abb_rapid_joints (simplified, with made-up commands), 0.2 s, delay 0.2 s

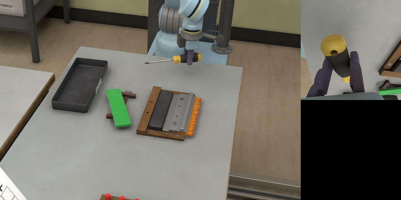R joints 0 5 20 132 -16 50 74, 363 99 64, 0 0 -100, 92 40 0, 30. Torso joints 412. Camera 1795 258 903, -80 -16 -57, -21 98 3
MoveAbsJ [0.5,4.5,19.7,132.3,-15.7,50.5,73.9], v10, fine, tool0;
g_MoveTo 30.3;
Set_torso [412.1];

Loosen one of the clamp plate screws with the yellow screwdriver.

MoveAbsJ [2.8,5.2,19.0,129.4,-10.6,53.9,67.3], v60, fine, tool0;
g_MoveTo 0.0;
